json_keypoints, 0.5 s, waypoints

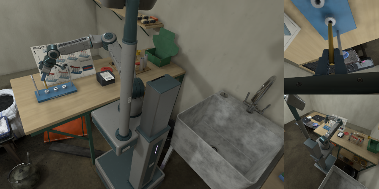R 592 355 150, 20 42 -88, -90 44 0, 9. Base. Camera -500 478 866, 54 -54 -65, -63 -77 11
{"arm": {"points": [567.4, 303.7, 256.2, 604.8, 348.2, 150.2, 578.5, 361.0, 150.4]}, "base": [0.0, 0.0, 0.000]}

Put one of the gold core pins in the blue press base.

{"arm": {"points": [566.5, 304.9, 251.6, 599.4, 352.5, 146.0, 581.0, 361.3, 146.1]}}
